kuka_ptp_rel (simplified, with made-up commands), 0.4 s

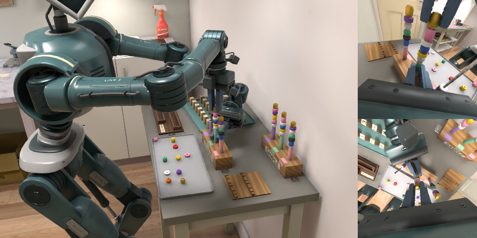R joints 95 17 -87 87 -86 95 -166, 470 -28 973, 0 0 -100, 83 -56 0, 13. L joints 72 20 -96 58 -24 72 -104, 471 -27 866, -44 -83 -34, -88 47 0, 11. Torso joints 354. Base. Camera 423 -1051 1478, -6 88 -47, 100 4 -6

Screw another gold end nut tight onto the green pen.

R: PTP_REL {A1 0.71, A2 0.03, A3 -1.29, A4 -0.03, A5 0.78, A6 -1.01, A7 38.95}
R: GRIP(7.3)
L: PTP_REL {A1 -0.18, A2 -0.15, A3 -0.03, A4 -0.31, A5 -0.02, A6 0.08, A7 -0.21}
L: GRIP(0.1)
SET_torso({t1 1.8})
